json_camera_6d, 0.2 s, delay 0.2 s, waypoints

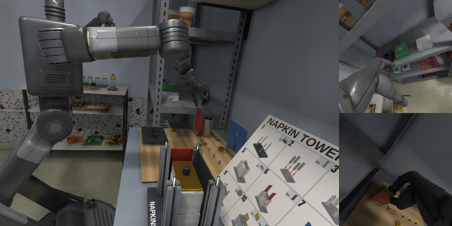R 159 -49 939, 0 95 31, 98 -6 17, 20, tips 15 29 124, 23 64 125, 6 65 125, -10 41 66, -21 39 60. L -323 -411 1212, -9 95 30, -88 6 -46, 96, tips 15 12 123, 21 -106 124, 4 -106 125, -13 -107 122, -28 -104 102. Base. Camera 399, 9 -95 -30
{"right": {"position": [0.159, -0.049, 0.939], "rotation": [-0.180, -0.305, 0.935, 0.984, -0.057, 0.170], "gripper": 0.020, "thumb": [0.015, 0.029, 0.124], "index": [0.023, 0.064, 0.125], "middle": [0.006, 0.065, 0.125], "ring": [-0.010, 0.041, 0.066], "little": [-0.021, 0.039, 0.060]}, "left": {"position": [-0.323, -0.411, 1.212], "rotation": [0.459, 0.307, -0.834, -0.884, 0.060, -0.464], "gripper": 0.096, "thumb": [0.015, 0.012, 0.123], "index": [0.021, -0.106, 0.124], "middle": [0.004, -0.106, 0.125], "ring": [-0.013, -0.107, 0.122], "little": [-0.028, -0.104, 0.102]}, "base": [0.000, 0.000, 0.000]}

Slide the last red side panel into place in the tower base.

{"right": {"position": [0.156, -0.031, 0.940], "rotation": [-0.183, -0.306, 0.934, 0.983, -0.061, 0.173], "gripper": 0.021, "thumb": [0.015, 0.029, 0.124], "index": [0.023, 0.064, 0.125], "middle": [0.006, 0.065, 0.125], "ring": [-0.010, 0.041, 0.066], "little": [-0.021, 0.039, 0.060]}, "left": {"position": [-0.323, -0.411, 1.212], "rotation": [0.458, 0.304, -0.835, -0.884, 0.058, -0.464], "gripper": 0.096, "thumb": [0.015, 0.012, 0.123], "index": [0.021, -0.106, 0.124], "middle": [0.004, -0.106, 0.125], "ring": [-0.013, -0.107, 0.122], "little": [-0.028, -0.104, 0.102]}, "base": [0.000, 0.000, 0.000]}
